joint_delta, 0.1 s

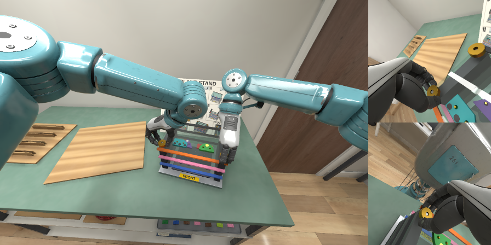R joints 105 24 -95 82 131 -99 -106, 431 -107 166, 0 0 -100, -97 23 0, 21, tips 15 29 124, 25 64 125, 7 66 125. L joints 124 9 -114 98 98 -103 157, 471 105 166, 0 1 -100, -23 -97 0, 21, tips 15 -28 124, 25 -63 125, 6 -65 125. Torso joints 263. Base. Head 4 39. Camera 171 6 508, 77 6 -63, 7 -100 0

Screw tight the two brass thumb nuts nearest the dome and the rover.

R503553498545514590623485t503531488i497485494m499485494 L515536502582420543401485t503470488i498512496m499512494 B500500500 E500500
